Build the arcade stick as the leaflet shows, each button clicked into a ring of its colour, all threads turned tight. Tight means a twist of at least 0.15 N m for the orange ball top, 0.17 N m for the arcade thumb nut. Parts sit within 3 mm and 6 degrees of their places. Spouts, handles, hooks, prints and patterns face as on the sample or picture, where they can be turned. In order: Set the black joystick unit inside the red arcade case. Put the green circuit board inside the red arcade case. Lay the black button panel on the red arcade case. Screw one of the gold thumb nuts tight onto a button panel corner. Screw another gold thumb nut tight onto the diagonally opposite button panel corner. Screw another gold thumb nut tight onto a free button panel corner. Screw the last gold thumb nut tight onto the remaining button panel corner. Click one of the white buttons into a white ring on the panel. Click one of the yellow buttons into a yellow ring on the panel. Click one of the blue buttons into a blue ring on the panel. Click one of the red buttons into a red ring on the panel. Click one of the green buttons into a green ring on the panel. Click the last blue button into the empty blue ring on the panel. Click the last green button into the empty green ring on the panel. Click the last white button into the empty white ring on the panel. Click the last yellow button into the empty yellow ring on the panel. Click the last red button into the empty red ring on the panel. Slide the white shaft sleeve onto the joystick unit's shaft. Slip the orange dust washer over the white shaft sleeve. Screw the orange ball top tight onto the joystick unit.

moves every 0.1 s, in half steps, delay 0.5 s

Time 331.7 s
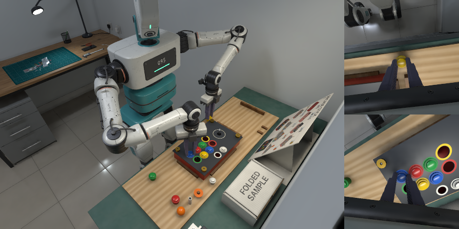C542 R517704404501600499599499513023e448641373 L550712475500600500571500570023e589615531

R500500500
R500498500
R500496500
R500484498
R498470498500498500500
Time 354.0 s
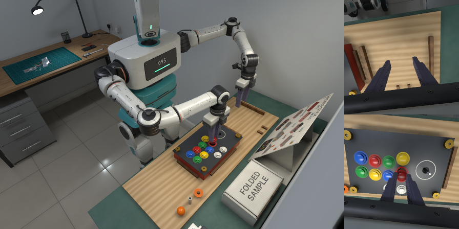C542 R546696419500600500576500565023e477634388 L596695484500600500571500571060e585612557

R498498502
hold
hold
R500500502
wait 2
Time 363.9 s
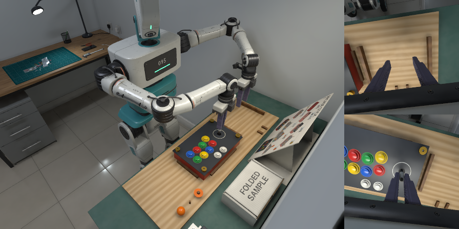C542 R557696435499600500565500576013e490632401 L596695484500600500571500571060e585612556

R500514500
hold
R500502500
hold
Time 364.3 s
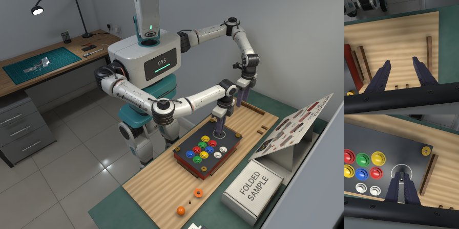C542 R557700435500600500565500576013e489634401 L596695484500600500571500571060e585612556

hold
R500500500500500500511
hold
hold
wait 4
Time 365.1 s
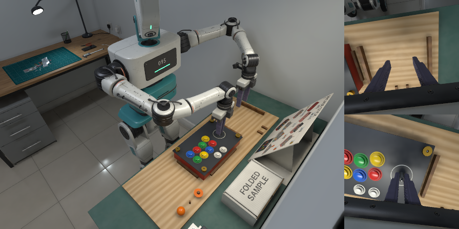C542 R557702435500600500565500576013e489635401 L596695484500600500571500571060e585612556

R500498500
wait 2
R500492500
R500478500
R500456498
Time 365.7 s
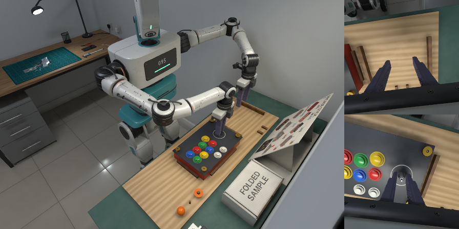C542 R557702435500600500565500576024e489635401 L596695484500600500571500571060e585612556

R500434496
R490438476500500500528
R474464444
R463490418
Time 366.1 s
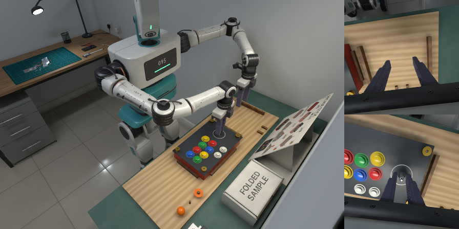C542 R557700435500600500565500576024e489634401 L596695484500600500571500571060e585612556

R459506408500502500500
R459514408
R459516410
R457514408500502502500
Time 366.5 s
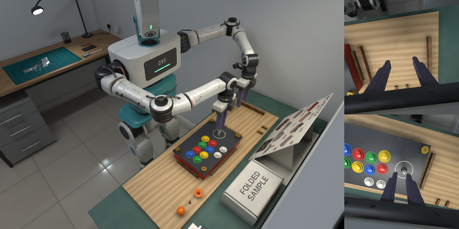C542 R554688429500600500565500576024e486628396 L596695484500600500571500571060e585612556

R457514408
R459514408498502500500
R459514408498502500500
R459514410
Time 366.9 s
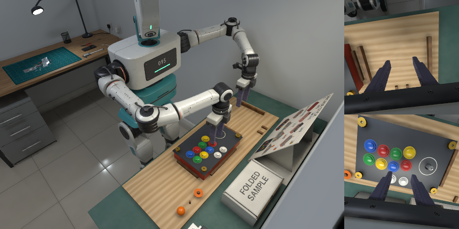C542 R545690408501600500565499576052e474629384 L596695484500600500571500571060e585612556

R459516410500502500500
R459516408
R459514408500502500500
R467526422
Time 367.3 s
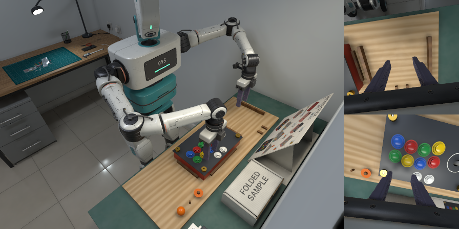C542 R536693388500600500567500575052e461630376 L596695484500600500571500571060e585612556

R476546448498502500500
R488552472
R496542490
R500524500
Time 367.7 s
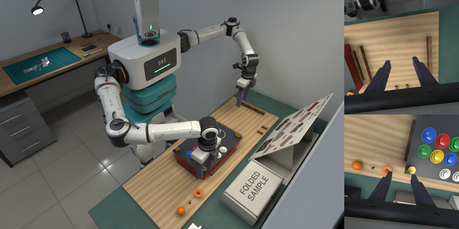C542 R525697365500600501568499574052e451631372 L596695484500600500571500571060e585612556

R500508502500502500500
R500500500
hold
hold
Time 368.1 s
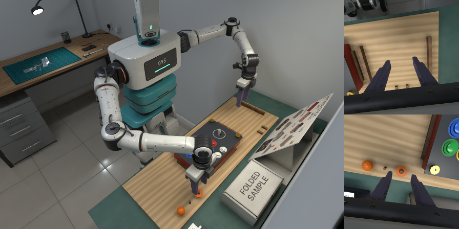C542 R523707360500600500568500573052e449635372 L596695484500600500571500571060e585612556

R500510500
R500522500
R500532500
R500536500
R500530500
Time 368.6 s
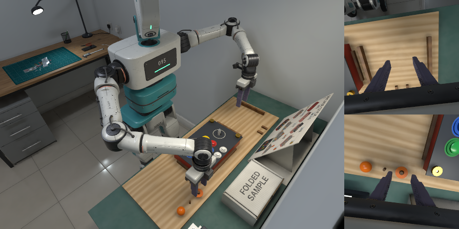C542 R523708360500600500569500573052e449635372 L596695484500600500571500571060e585612556

R498520500
R500512500
R500504500
hold
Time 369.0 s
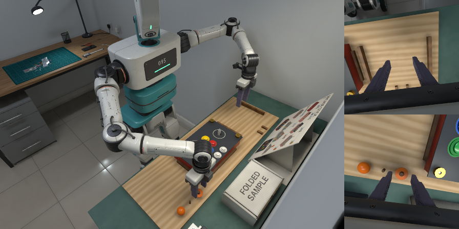C542 R523713360500600500569500573052e449638373 L596695484500600500571500571060e585612556

R500498500500500500482
hold
R500500500
hold
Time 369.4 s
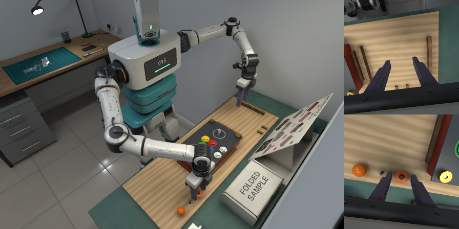C542 R523717360500600500569500573052e450639373 L596695484500600500571500571060e585612556

hold
hold
R500500500500500500493
R500500500500500500504
hold
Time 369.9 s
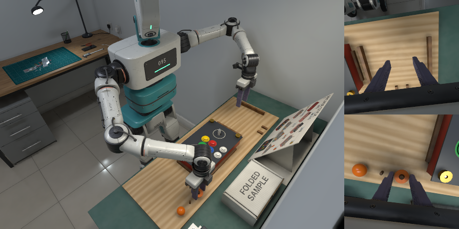C542 R523717360500600500569500573039e449639373 L596695484500600500571500571060e585612556

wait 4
R500484500
R500462500
R500434500
R502416506
R516424534
R530446566
R539468586
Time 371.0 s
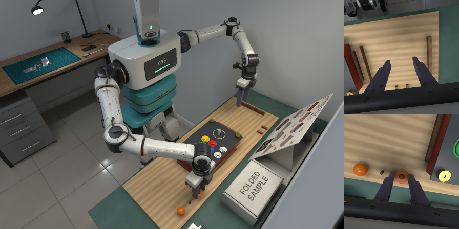C542 R523711360500600500569500573039e449638373 L596695484500600500571500571060e585612556

R543484596
R545492600
R547492600
R547492600
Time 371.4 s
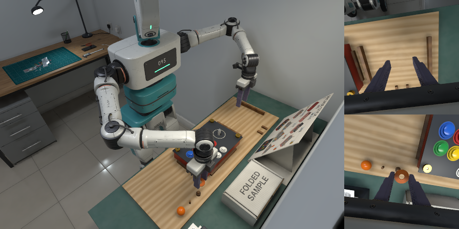C542 R526697367501600500569500573039e451631372 L596695484500600500571500571060e585612556

R545492600e564506536
R545492600
R545492600
R545490598
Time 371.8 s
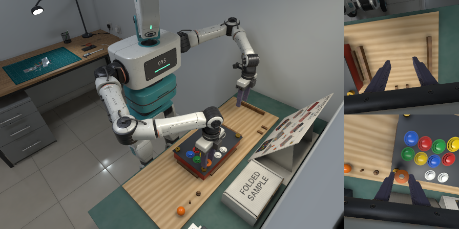C542 R538694392500600500569500573039e462631377 L596695484500600500571500571060e585612556

R545490598
R541494592
R537500580
R524510552
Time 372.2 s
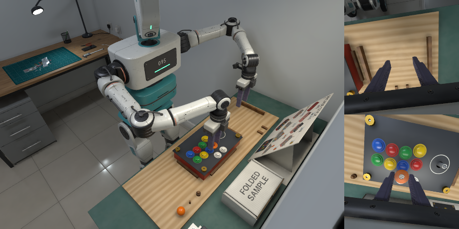C542 R547692414500600500569500573039e476631386 L596695484500600500571500571060e585612556

R510520522
R504516504
hold
R500500502
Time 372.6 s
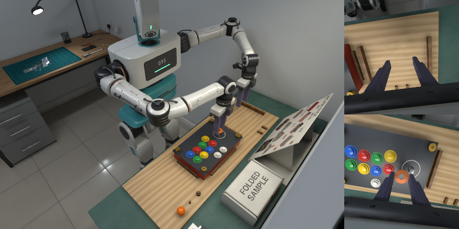C542 R556691433500600500569500573039e488630398 L596695484500600500571500571060e585612556

hold
hold
R500506500
R500510500
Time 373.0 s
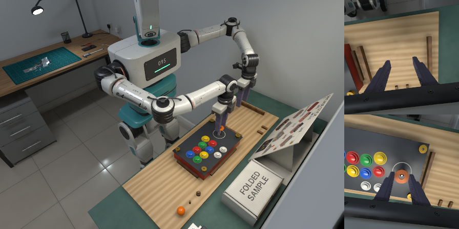C542 R557694434500600500569500573039e490631400 L596695484500600500571500571060e585612556

R500512500
R498510500
R498510500
R500512500
